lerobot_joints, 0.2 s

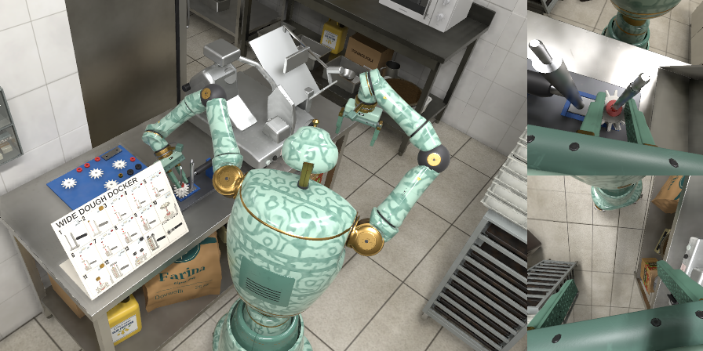R joints 158 22 -92 87 -91 141 -161, 338 -85 459, 0 0 -100, 0 100 0, 110. L joints 138 30 110 110 -117 -93 -4, 166 479 92, -16 -65 -74, -97 23 1, 27. Torso joints 267. Base. Camera -979 -215 1498, 67 22 -71, 40 -91 11
{"right_j1.pos": 157.8, "right_j2.pos": 22.5, "right_j3.pos": -91.8, "right_j4.pos": 87.3, "right_j5.pos": -90.9, "right_j6.pos": 141.5, "right_j7.pos": -160.9, "right_grip.pos": 100, "left_j1.pos": 137.8, "left_j2.pos": 30.4, "left_j3.pos": 110.3, "left_j4.pos": 110.0, "left_j5.pos": -117.4, "left_j6.pos": -93.5, "left_j7.pos": -3.6, "left_grip.pos": 25, "t1.pos": 267.0, "forward.pos": 0.0, "left.pos": 0.0, "turn_left.pos": 0.0}

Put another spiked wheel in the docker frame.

{"right_j1.pos": 157.8, "right_j2.pos": 22.5, "right_j3.pos": -91.8, "right_j4.pos": 87.3, "right_j5.pos": -90.9, "right_j6.pos": 141.4, "right_j7.pos": -160.8, "right_grip.pos": 100, "left_j1.pos": 138.4, "left_j2.pos": 30.8, "left_j3.pos": 109.4, "left_j4.pos": 107.5, "left_j5.pos": -117.2, "left_j6.pos": -96.1, "left_j7.pos": -1.4, "left_grip.pos": 25, "t1.pos": 267.0, "forward.pos": 0.0, "left.pos": 0.0, "turn_left.pos": 0.0}
